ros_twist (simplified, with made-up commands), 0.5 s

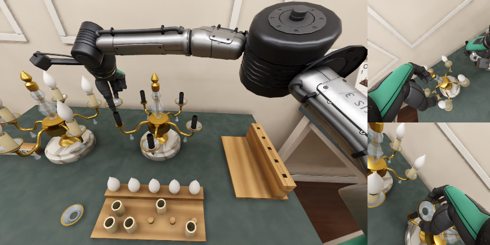R 609 92 249, 2 -2 -100, 100 8 2, 51, tips 15 14 124, 24 80 125, 6 80 125, -10 43 56, -22 42 51. L 544 321 463, -1 0 -100, -98 21 1, 40, tips 15 -19 124, 24 -74 126, 6 -75 126, -10 -40 66, -21 -39 59. Base. Head -14 32. Camera 153 -22 520, 73 -21 -65, -24 -97 4

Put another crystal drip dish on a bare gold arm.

right_twist: {linear: {x: -0.006, y: 0.005, z: -0.011}, angular: {x: 0.00, y: 0.00, z: 0.00}}
right_gripper: {position: 0.036}
right_thumb: {thumb_x: 0.000, thumb_y: 0.000, thumb_z: 0.000}
right_index: {index_x: 0.000, index_y: 0.000, index_z: 0.000}
right_middle: {middle_x: 0.000, middle_y: 0.000, middle_z: 0.000}
right_ring: {ring_x: 0.000, ring_y: 0.000, ring_z: 0.000}
right_little: {little_x: 0.000, little_y: 0.000, little_z: 0.000}
left_twist: {linear: {x: 0.000, y: 0.000, z: 0.000}, angular: {x: 0.00, y: 0.00, z: 0.00}}
left_gripper: {position: 0.040}
left_thumb: {thumb_x: 0.000, thumb_y: 0.000, thumb_z: 0.000}
left_index: {index_x: 0.000, index_y: 0.000, index_z: 0.000}
left_middle: {middle_x: 0.000, middle_y: 0.000, middle_z: 0.000}
left_ring: {ring_x: 0.000, ring_y: 0.000, ring_z: 0.000}
left_little: {little_x: 0.000, little_y: 0.000, little_z: 0.000}
cmd_vel: {linear: {x: 0.000, y: 0.000}, angular: {z: 0.000}}
head: {pan: 0.00, tilt: 0.00}
